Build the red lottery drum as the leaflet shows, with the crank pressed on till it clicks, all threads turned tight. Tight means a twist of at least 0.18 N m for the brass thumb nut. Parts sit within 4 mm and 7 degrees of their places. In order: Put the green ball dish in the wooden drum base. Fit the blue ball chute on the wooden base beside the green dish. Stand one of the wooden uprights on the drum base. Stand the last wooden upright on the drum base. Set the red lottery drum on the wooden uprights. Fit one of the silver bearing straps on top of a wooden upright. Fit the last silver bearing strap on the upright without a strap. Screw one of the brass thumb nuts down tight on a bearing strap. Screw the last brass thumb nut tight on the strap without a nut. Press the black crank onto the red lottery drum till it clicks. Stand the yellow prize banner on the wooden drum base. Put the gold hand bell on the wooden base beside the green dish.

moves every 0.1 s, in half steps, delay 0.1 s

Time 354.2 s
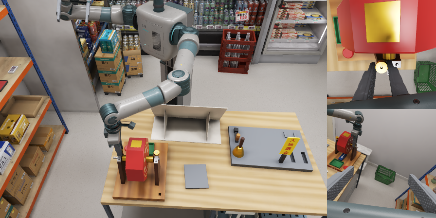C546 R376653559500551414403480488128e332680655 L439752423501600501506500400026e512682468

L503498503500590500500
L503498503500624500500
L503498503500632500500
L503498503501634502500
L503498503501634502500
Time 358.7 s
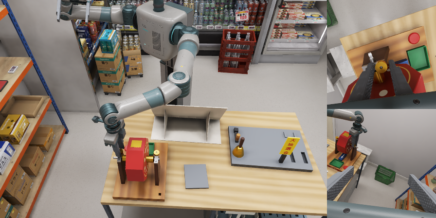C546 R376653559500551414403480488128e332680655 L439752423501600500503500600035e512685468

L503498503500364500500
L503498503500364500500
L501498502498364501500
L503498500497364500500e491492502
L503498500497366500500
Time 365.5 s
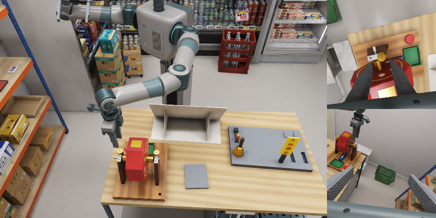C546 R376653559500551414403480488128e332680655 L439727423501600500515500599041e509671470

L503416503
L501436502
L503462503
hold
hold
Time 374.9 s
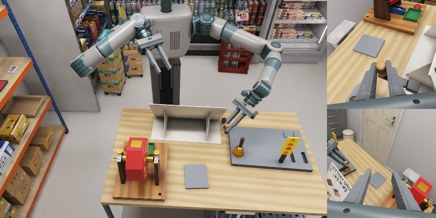C546 R497680484544554428417494445048e397680503 L570754458438570464449499586020e648705560

R581570485509526492500e591474475 L422410474502490496500
R572562487508522494500e583474481 L431420479502490496500
R562556488508520494500e578478488 L438428484502490499500
R561552489506520495500e578472491 L442428486502490499500
R560552492506520495500e578480491 L443432487502490499500
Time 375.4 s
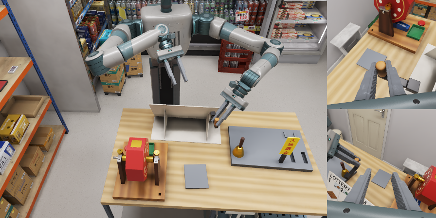C546 R515696480533557425408502461048e418673497 L554736452443572460443499582020e641695549

R562550490506520495500e580490491 L443432487500490497500
R561552489506520495500e577490493 L443434487502490496500
R558552489506518495500e578494498 L446434488502490496500
R551542492506516495500e566500498 L450442489
R537532495505512496500 L461454493502494499500
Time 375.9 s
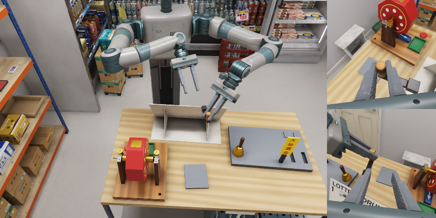C546 R530709477522560423403507477048e439669496 L542720448447574457436499577020e633683539

R523518499503508497500 L475472498
R508508501 L487484500
hold
hold
hold
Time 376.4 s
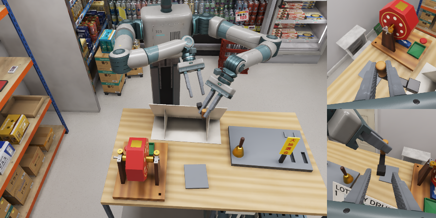C546 R535712476519561423402509482048e443670496 L538716447448574457434499576020e631681537

hold
hold
R495498504 L497498503
R495496504
hold
R495496504
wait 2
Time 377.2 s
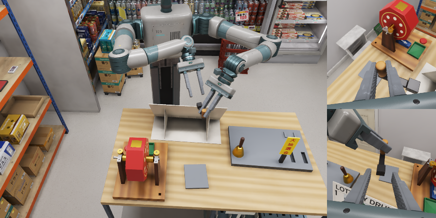C546 R534712476519561423402509482048e443670496 L538716447448574457434499575020e631681537

hold
R503510485501500502500
R507522468503500500500
R512530454504500502500
R510532453 L496498501
R510528458
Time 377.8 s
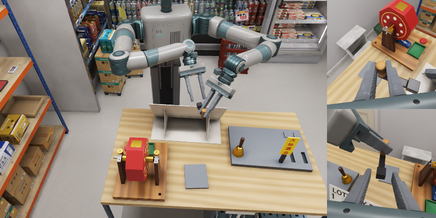C546 R536716471519563424402508482048e443673495 L538716447448574457434499575020e631681537

R507524468
R503516482
hold
hold
hold
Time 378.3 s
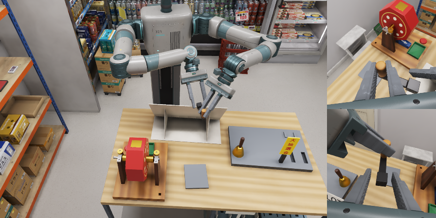C546 R537720465519563425402508482048e443677495 L537716447448574457434499576020e630681537

R497496503500500500460
R497496503500500500460
R497496503500500500467
hold
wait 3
R498498501
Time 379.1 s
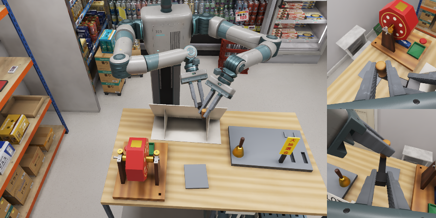C546 R537720465519563425402508482023e443676495 L538716447448574457435499576020e630681537

hold
hold
L497498503499500498517
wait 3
L501492507
L510480515
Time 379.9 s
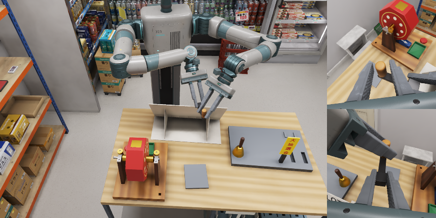C546 R537720465519563425402508482023e443677495 L538716447449574456435499576037e630681537

L522462523
L534444535
L540436539
L541434541
R485498504502502496500 L534442535
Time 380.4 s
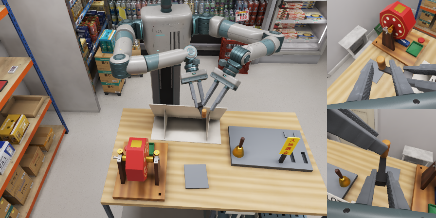C546 R537720465519563425402508482023e443677495 L545705454449574456434500576037e636677543

R466502502506508492500 L527454527
R436506501511514485500 L507476512502500499463
R406510499518520480500e413520501 L485496491500502500500
R386512500522524477500 L459518469500506500500
R375512502525528474500 L438536450500508500500
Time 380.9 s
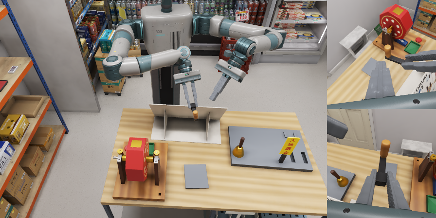C546 R527721465518567428402518491023e434679495 L547700456449574457435499576000e637675545

R372514502527528473500 L424546439500510500500
R371514500527530473500 L417554431500512500500
R371512497527530473500 L415556428499512498500
R372514496527530473500e368530544 L413556426499512498500
R373514493527530473500e370526553 L413554426499512498500
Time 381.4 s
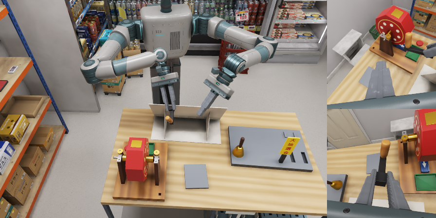C546 R497725464519577440410538520023e401688501 L529712439445574462442499582000e620681529

R372514492527530473500e376522560 L416552429499512498500
R372514489528530474500 L423548434497510500500
R375514486528530474500 L432544442497508500500
R376516485528530474500 L441540447497508500500
R378514481527530476500 L445536452497508500500
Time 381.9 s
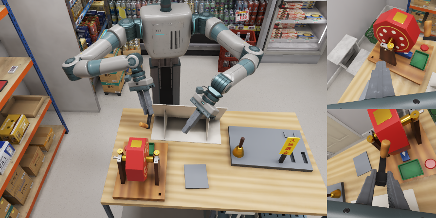C546 R469729461523585452426547548023e375693516 L513723425442575467449500586000e600686517

R379516478527530476500 L446534454499508498500
R383518474527530476500 L446534454499508498500
R389520469528530474500 L452532457500506500500
R398526464528530474500 L461528465498504501500
R408532457528530474500 L474518478498502501500
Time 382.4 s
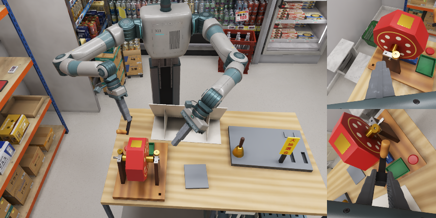C546 R443733455531588465449546573023e359696530 L501731415441575470455500589000e581690511

R420538450527528476500 L488508489
R429544442527528476500e502516499
R439548436527530476500
R447554429527530476500
R456558422525530474500
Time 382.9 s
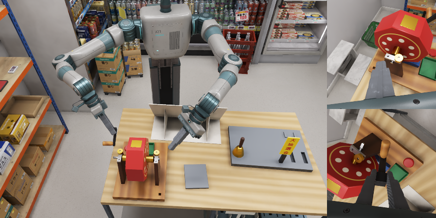C546 R429742443541588475472537588023e358699532 L500733413440574470455500589000e577691510

R460564417525530474500 L501496504
R466566414525530474500
R470560419525528477500
R477554431520524481500
R491538448514518486500
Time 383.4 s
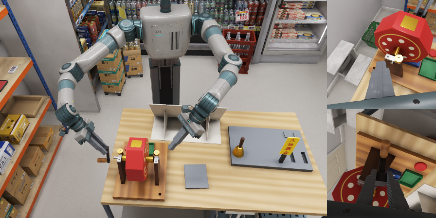C546 R420757423555582484500520598023e372707520 L499732413440574470455500589000e577691510

R510524468509512492500
R520510483505506496500
hold
hold
hold
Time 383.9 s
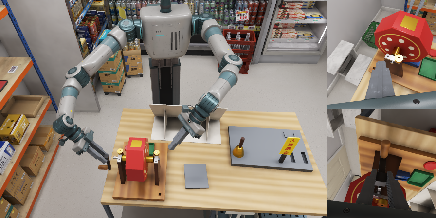C546 R421761418557581484506515599023e378708515 L499732413440574470455500589000e578691510

hold
hold
R504496505
R507496505 L507496505
R508496506
R507496505 L507496505
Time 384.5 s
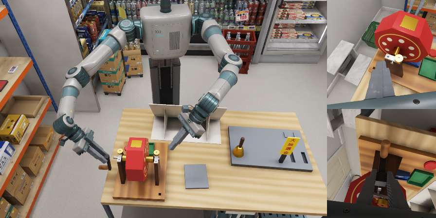C546 R422761418557581484506515599023e378708515 L499732413440574470455500589000e578691510

hold
hold
hold
Re512500493 Le487490497
Le487476497
Le489466499
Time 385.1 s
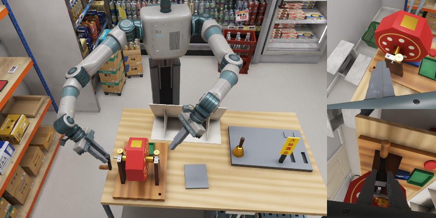C546 R422761418557581484506515599023e378708515 L500732413440574470455500589000e578690510

Le492462499
Le489456499
Le486464499
Le482464500
Le479464499
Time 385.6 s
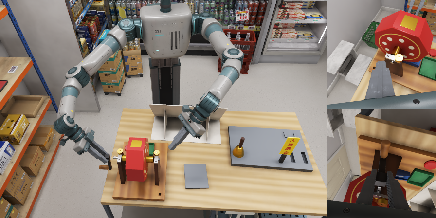C546 R422761419557581484506515599023e378708515 L500732413440574470455500589000e579682510

Le477470498
Le477474498
Le476474499
hold
hold
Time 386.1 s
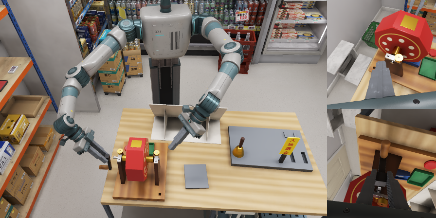C546 R422761419557581484506515599023e378708515 L500732413440574470455500589000e576672511

hold
hold
L501518504
L495538504
L491568505
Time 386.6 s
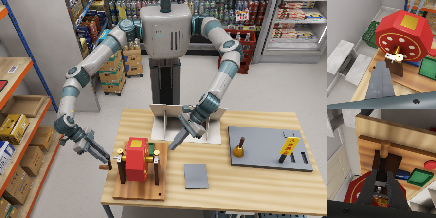C546 R422761419557581484506515599023e378708515 L500734413440574470455500589000e576672511

L487586503
L485598504
L483596504e463564489
L482588507499502498500e464560494
L482578507
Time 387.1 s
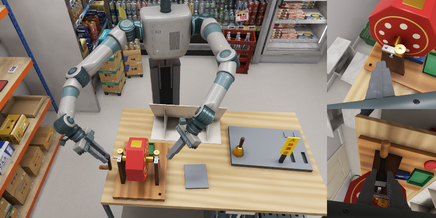C546 R422761418557581484506515599023e378708515 L497753413440574470455500589000e573683509

L484564506
L490548503
L495528504
L498510504
hold
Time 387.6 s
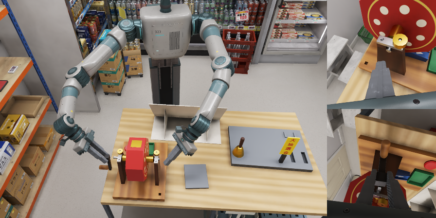C546 R422761418557581484506515599023e378708515 L493765413441575471456500590000e568692509

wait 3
R503496503
R505494506500502500500 L499498506
R508492506500504500500 L494498505
R511494507 L489498506
R514494504 L488496507
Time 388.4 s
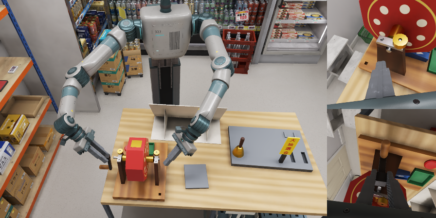C546 R423760419557581484507515599023e377708516 L493765413441575470456500590000e568692509

R514496501 L489496506
R514496501 L489496506
R515496503 L489498506
R515496503 L489498506
R515496503 L488496507
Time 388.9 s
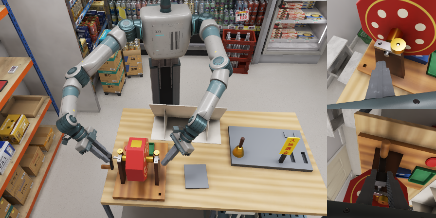C546 R425760419557581483508515599023e378708516 L490765413441575470456501590000e566692508

R515496503 L489496506
R515496503
R515496503
R515496503
R515498503
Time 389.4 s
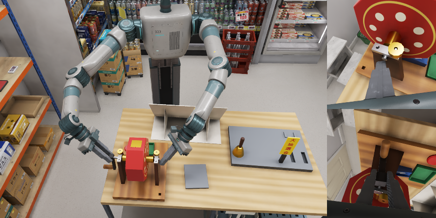C546 R428760419557581483507515599023e378709515 L488765413441575470456501590000e565692508

R514498501
R513498503
R510496502
hold
hold
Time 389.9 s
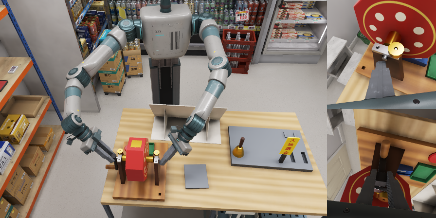C546 R431760418557581483507515599023e379709515 L488765413441575470456501590000e565692508

R510496502 L497496505
R515496503 L491496505
R520496502 L487496506
R521496501 L482498507
R524498501 L479498507
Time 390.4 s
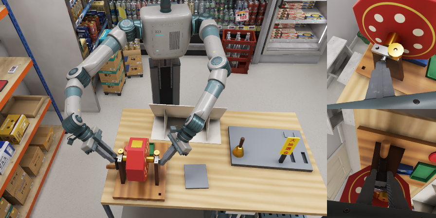C546 R431760418557581484507515599023e379709514 L488765413441575470455501590000e564692508

R527498501 L475498508
R527498501500500500500
L475498510
hold
hold
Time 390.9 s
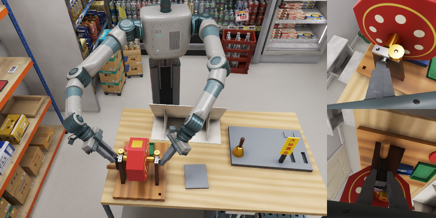C546 R432760418556581483508515599023e380709514 L488765413442576469455501589000e563692508

R520498502 L482498510
R513498503 L488498510
R504498502 L495498509
R498498504 L505498509
R498498504 L514498507
L522498508
L528496506
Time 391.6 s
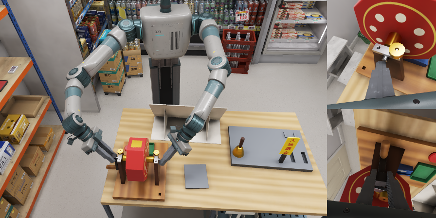C546 R431760418556581484507515599023e379708514 L488765413441575470456501590000e564692508

L528496503
L520496502
hold
hold
hold
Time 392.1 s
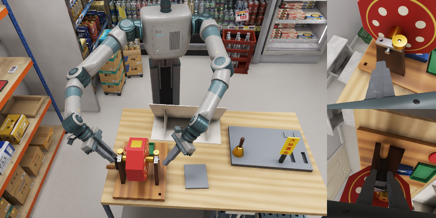C546 R431760418556581484507515599023e379709514 L492765413441575470456500590000e568692509

R503496503504500499500
R503496503510500500500
R503496503514500499500
R503496503517500499500
R501496504517500499500
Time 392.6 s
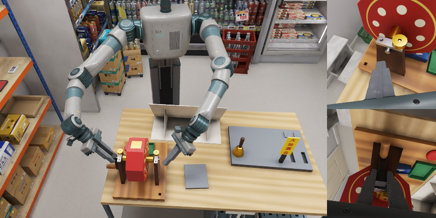C546 R431760418557582490507507599023e384707511 L492765413441575470456500590000e568693509

R503496503514500499500
hold
hold
hold
hold
